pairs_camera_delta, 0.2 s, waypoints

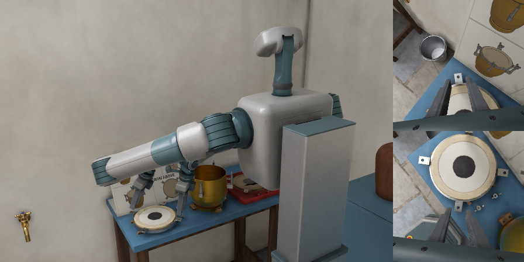R -71 363 1603, -15 91 38, 29 -32 90, 36. L -295 349 1670, -35 84 41, 30 -31 90, 36. Base. Camera 950, -3 -95 -33

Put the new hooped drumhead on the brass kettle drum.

R: position x=-4 y=+22 z=+8 | L: position x=-8 y=+20 z=+9 rotation rx=+0.3 ry=-0.4 rz=-0.5 | base forward=+0 left=+0 turn_left=+0.0
